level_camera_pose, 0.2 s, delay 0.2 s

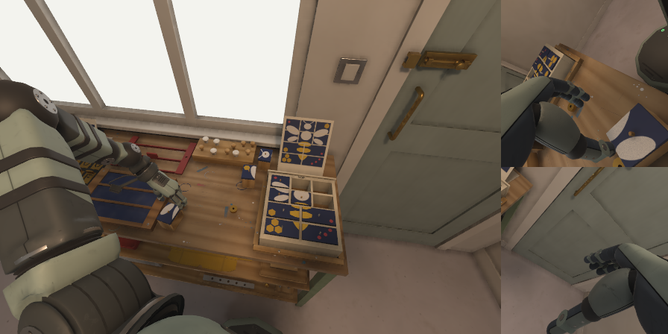R 485 368 105, 0 100 0, 44 0 90, 81, tips 13 -10 103, 18 89 104, 3 90 105, -11 90 102. L -257 599 370, -1 100 0, -94 -1 34, 61, tips 13 -2 104, 20 -76 106, 6 -77 105, -8 -34 56. Base. Head 26 49. Camera 727, 0 75 66, 100 0 0
R621592276500600500544500590081t500500500i500500500m500500500r500500500 L436650343499600500406499534061t500500500i500500500m500500500r500500500 B500500500 E500500

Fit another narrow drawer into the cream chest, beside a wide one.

L429653341499600500406499535062t500501501
